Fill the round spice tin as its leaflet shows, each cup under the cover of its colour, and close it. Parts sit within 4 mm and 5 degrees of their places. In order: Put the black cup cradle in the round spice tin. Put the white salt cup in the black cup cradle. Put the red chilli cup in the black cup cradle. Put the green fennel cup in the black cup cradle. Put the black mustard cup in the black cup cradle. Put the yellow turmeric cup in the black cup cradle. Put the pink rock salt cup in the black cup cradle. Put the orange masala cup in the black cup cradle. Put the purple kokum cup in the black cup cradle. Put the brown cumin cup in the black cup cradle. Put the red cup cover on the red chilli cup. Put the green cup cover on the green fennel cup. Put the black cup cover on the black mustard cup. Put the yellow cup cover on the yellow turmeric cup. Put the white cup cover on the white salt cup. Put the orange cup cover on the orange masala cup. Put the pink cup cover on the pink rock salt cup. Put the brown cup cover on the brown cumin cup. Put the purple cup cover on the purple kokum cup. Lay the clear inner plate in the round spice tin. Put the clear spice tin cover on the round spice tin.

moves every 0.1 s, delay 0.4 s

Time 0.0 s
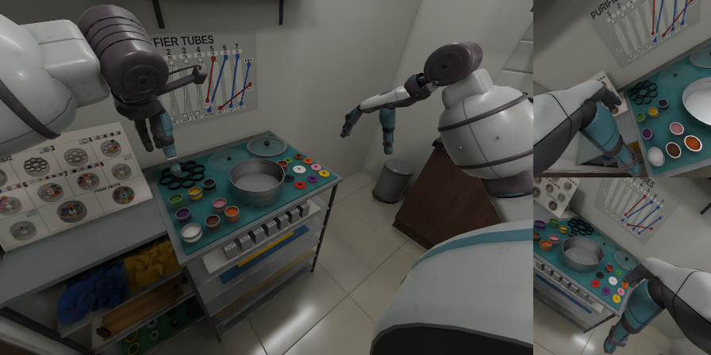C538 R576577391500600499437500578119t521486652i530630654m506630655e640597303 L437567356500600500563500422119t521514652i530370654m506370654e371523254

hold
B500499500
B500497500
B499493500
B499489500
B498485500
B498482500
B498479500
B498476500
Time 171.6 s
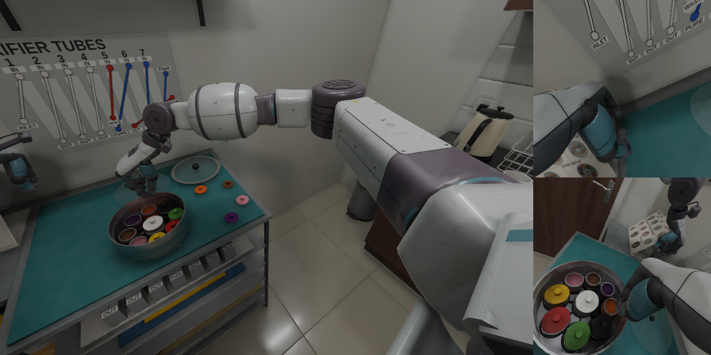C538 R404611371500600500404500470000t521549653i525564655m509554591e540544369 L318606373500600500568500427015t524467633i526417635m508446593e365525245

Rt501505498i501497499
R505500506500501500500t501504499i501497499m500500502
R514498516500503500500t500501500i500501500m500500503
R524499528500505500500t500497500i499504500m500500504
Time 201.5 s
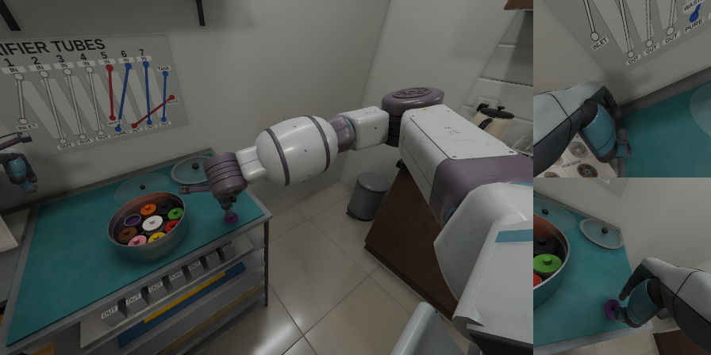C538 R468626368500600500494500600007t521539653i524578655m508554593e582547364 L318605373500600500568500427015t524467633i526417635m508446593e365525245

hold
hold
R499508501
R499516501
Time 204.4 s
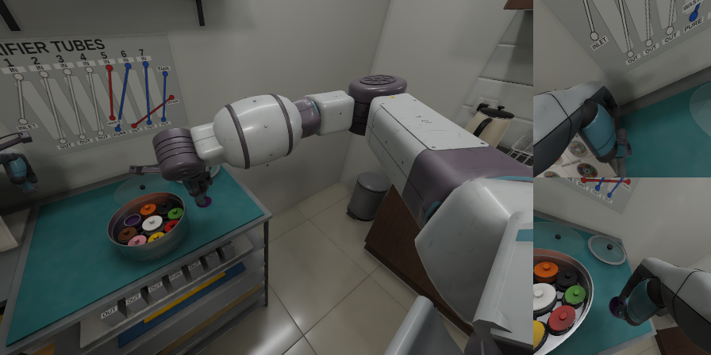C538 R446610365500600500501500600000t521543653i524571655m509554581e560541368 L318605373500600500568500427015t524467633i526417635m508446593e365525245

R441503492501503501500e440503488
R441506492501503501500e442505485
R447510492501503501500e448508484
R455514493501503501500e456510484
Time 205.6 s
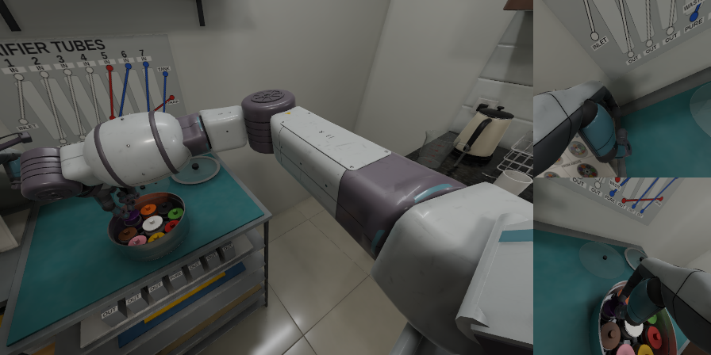C538 R393617358500600500512500599000t521543653i524571655m509555579e501547359 L318605373500600500568500427015t524467633i526417635m508446593e365525245

hold
hold
R497505501
R493511502t503511497m500501500
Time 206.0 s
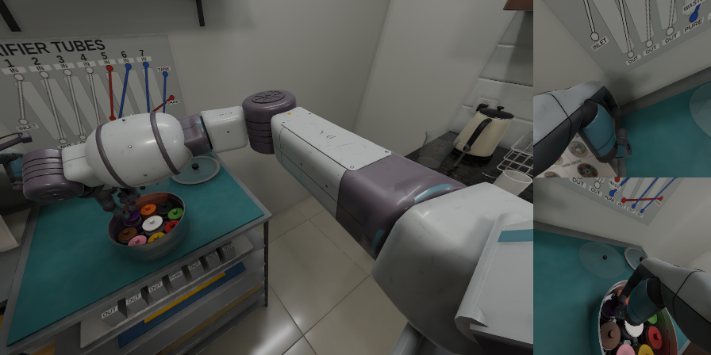C538 R393617358500600500512500599000t521543653i524571655m509555579e501547360 L318605373500600500568500427015t524467633i526417635m508446593e365525245

R494513501
R497510500500500501500
R500507500
R501507500
hold
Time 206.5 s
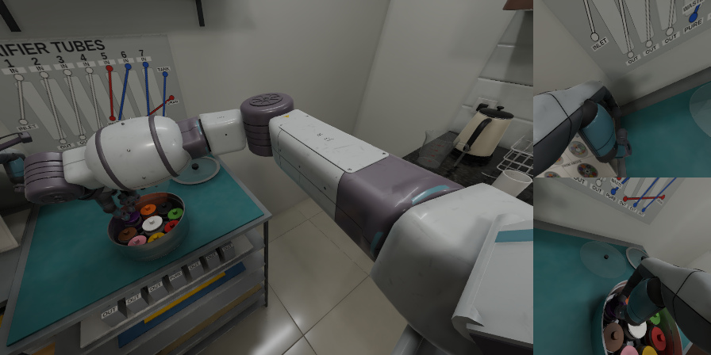C538 R392619359500600500512500599000t521543653i524572655m509555579e500549359 L318605373500600500568500427015t524467633i526417635m508446593e365525245

R500503500
hold
hold
Rt501509498i501492498
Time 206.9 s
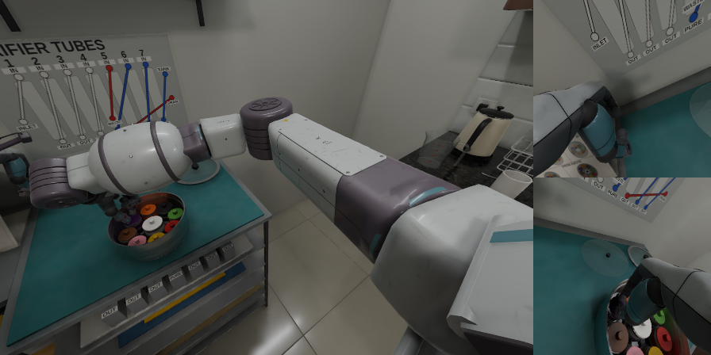C538 R391623359499600500512501599001t522543653i524572655m509556579e500551359 L318605373500600500568500427015t524467633i526417635m508446593e365525245

Rt500503499i500497499
Rt500499500i500501500
hold
Rt500499500i500501500
R500500500i500501500
Rt500497500i499503500
Rt500496500i499505500
hold
Rt501499500i500504500
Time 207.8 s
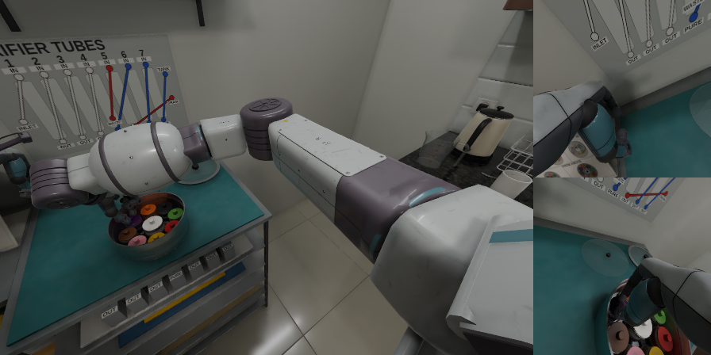C538 R391623359499600500512500599003t522541653i524573655m509556579e500551359 L318605373500600500568500427015t524467633i526417635m508446593e365525245

R500498500
R500488501500499500500i500501500e501490501
R501476504500498500500t500501500m500499504e504483503
R507469516500494500500t499500500m500500507e516480508
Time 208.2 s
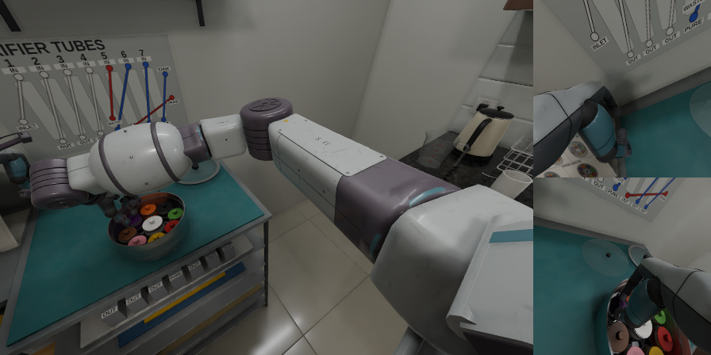C538 R391623359499600500512500599008t522538653i524576655m509556579e500551359 L318605373500600500568500427015t524467633i526417635m508446593e365525245

R515472530499490500500m500498509e531483513
R522477544500487500500m500497506e542485516
R525484549500487500500m500499505e545488515 L503500503
R525490551500486500500e545493513 L513500508
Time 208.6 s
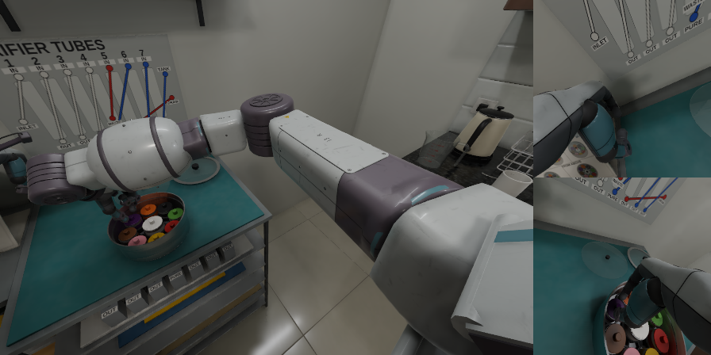C539 R391619359499600500510500599009t522538653i524579655m509556580e501548359 L318605373500600500568500427015t524467633i526417635m508446593e365525245

R524490552500486501500m499502504e545494511 L524498516
R525493552500486501500m499501503e543497509 L537499524
R526495552500487501500e541499507 L546502530
R525496552500487501500m500500501e538500505 L550503533
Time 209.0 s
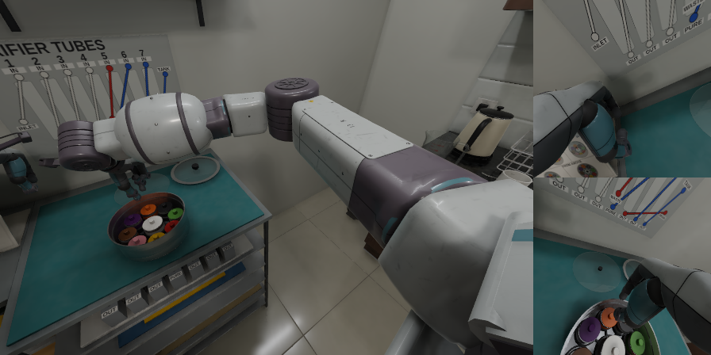C538 R399609374500600500494500600008t522538653i524579655m509553589e515542365 L318605373500600500568500427015t524467633i526417635m508446593e365525245

R525496553500486501500e534500504 L549506533
R525498552500486501500e531502503 L548509532
R525498552501487501500e529503501 L547512531t500499500i500501500e520515528
R525498552501487501500e523503501 L547515530t500498499i500502499m500500499
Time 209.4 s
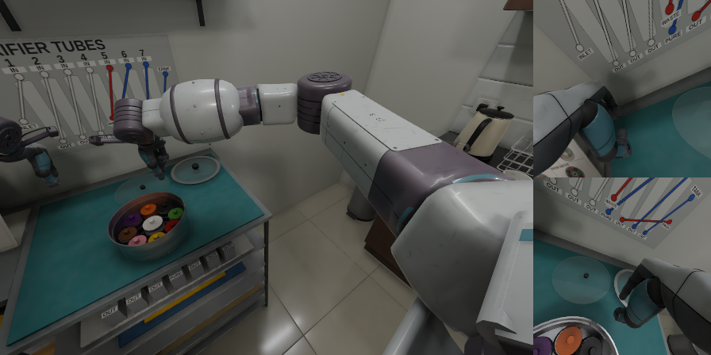C538 R408606393500600499477501597009t522538653i524579655m508554592e533540368 L329605380500600500568500427015t524467633i526417635m508446593e370523252

R525498552501486501500e521503500 L545522529t500499500i500501500
R525500552500486501500e515505500 L542530527
R525500551500487501500e510506500 L536536524t500501500
R522501546500489501500e505507500 L524541516t500500501m500500501
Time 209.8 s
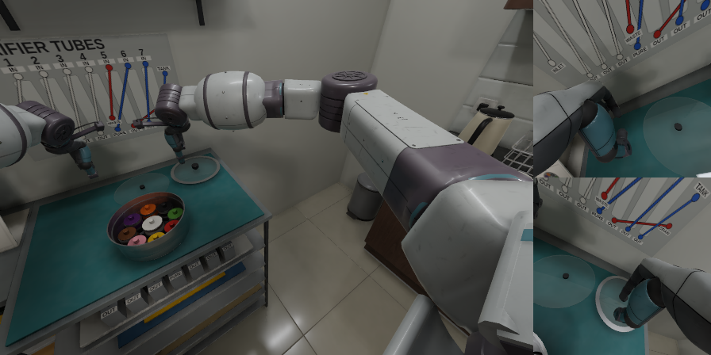C538 R420604416500600499456501590008t522538653i524579655m508554593e545540369 L352608395500600500568500427015t524467633i526417635m508446593e379525263

R517501537501490501500e502506500 L513540509t500500501
R510500525501493500500 L504529503t500499500
R506501514501496500500 L501517501t500500499
R503501505 L500508499
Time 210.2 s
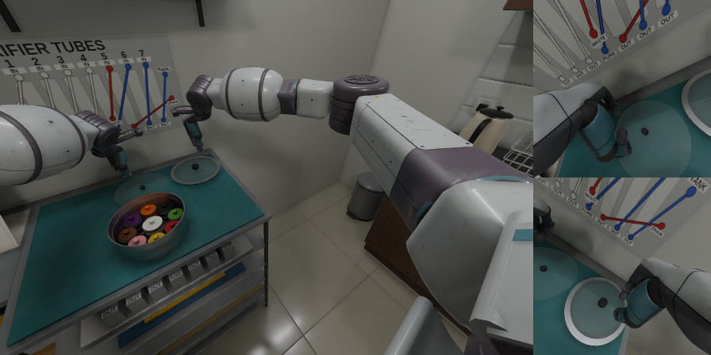C538 R430604438500600499440501580008t522538653i524579655m508554593e551542369 L369620406500600500568500427014t524466633i526418635m508446592e389534275

R502501502
L500500500
hold
hold
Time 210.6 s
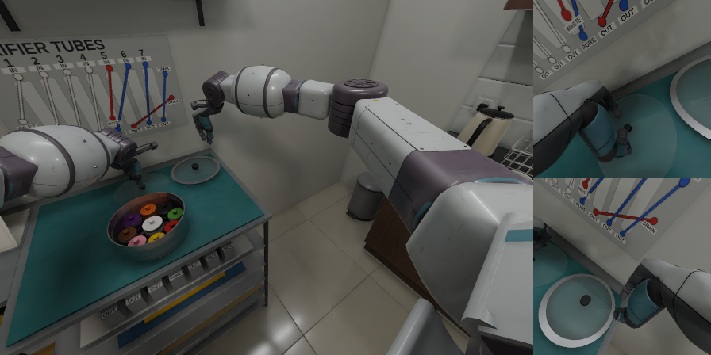C539 R435604449500600499432500573008t522538653i524579655m508554593e551544369 L372632408500600500568500427014t524466634i526418635m508446593e394542278

hold
hold
hold
Rt500498501i500503501m500500501
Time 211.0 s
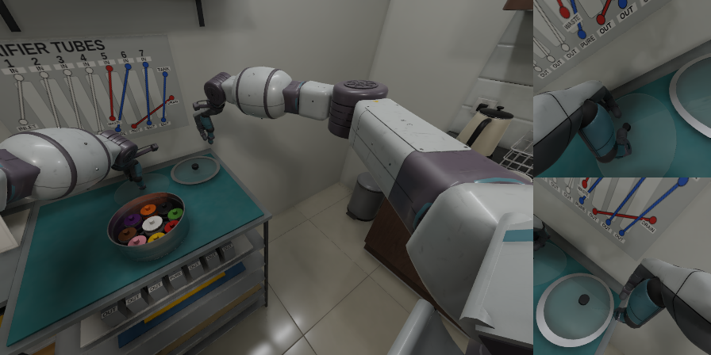C538 R436605450500600500431500573008t522538653i524579655m508554593e551544369 L372633408500600500568500427014t524466633i526418635m508446593e393543278

Rt499488503i500515503m499501514
Rt500472503i502529503m499512538
Rt500458499i506539499m499547555
Rt501465497i509534497m501572545
Rt500475495i508521496m502562521
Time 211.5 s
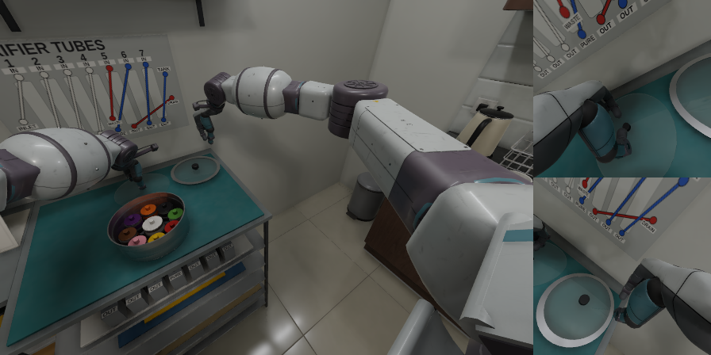C538 R436605450500600500431500573009t521537653i524579655m508554593e551544369 L372633408500600500568500427014t524466633i526418635m508446593e394543278

Rt500488497i505510497m502530502
Ri502504499m501511499
hold
hold
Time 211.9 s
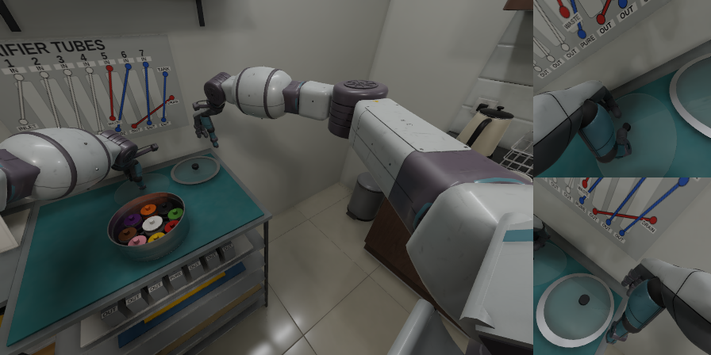C538 R436605450500600500431500573102t521494654i531624655m508610655e551544369 L372633408500600500568500427014t524466633i526418635m508446593e394543278

hold
L499509501
L498518502
L499521501
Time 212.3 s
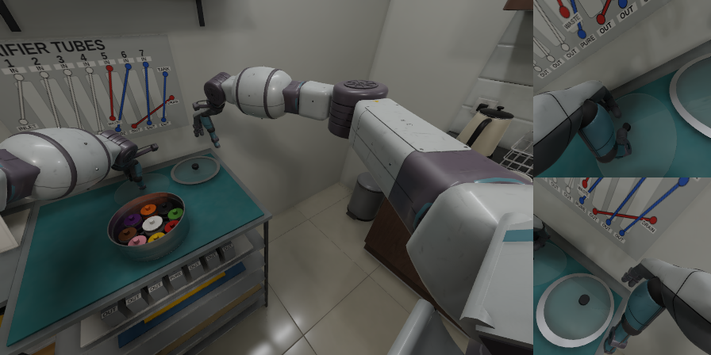C538 R436605450500600500431500573119t521486652i534630653m509630654e551544369 L372633408500600500568500427014t524466633i526418635m508446593e394543278

L499515501
L499507500
hold
hold
L500502500t500499501i500501501
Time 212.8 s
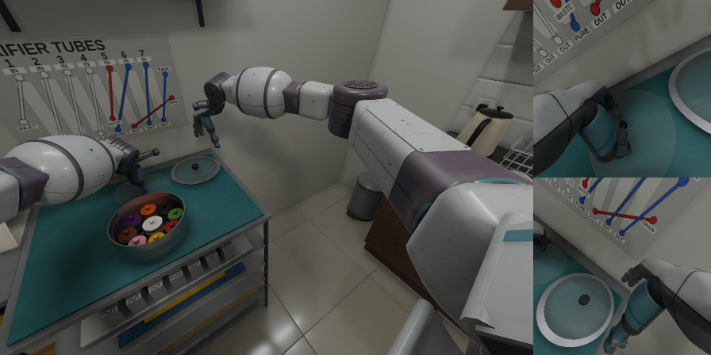C538 R436605450500600500431500573119t521486652i534630653m509630654e551544369 L372639408500600500568500427014t524466633i526418635m508446593e395547279

Lt500496501i500504501
hold
Lt500496500i500504501
Li500504501
